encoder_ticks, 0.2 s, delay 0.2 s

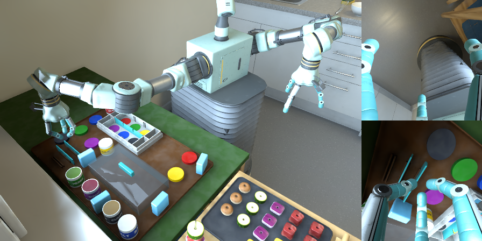R joints 119 70 55 68 40 125 -105, -71 -762 865, 0 1 -100, -16 99 1, 18, tips 0 -17 147, 15 9 146, -14 9 146. L joints 115 11 -89 88 -106 119 -51, 452 -12 946, 0 0 -100, 0 -100 0, 142, tips 0 82 147, 71 -41 147, -71 -41 147. Torso joints 160. Base. Camera 816 -891 1547, -60 48 -63, 64 77 -2
3403,2842,2674,2825,2498,3473,856,18,0,-17,147,15,9,146,-14,9,146,3358,2171,1036,3051,847,3397,1466,142,0,82,147,71,-41,147,-71,-41,147,160,0,0,2048

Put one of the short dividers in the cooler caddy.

3373,2842,2721,2838,2524,3435,875,18,0,-18,147,15,9,146,-14,9,146,3358,2171,1036,3051,847,3397,1466,142,0,82,147,71,-41,147,-71,-41,147,160,0,0,2048
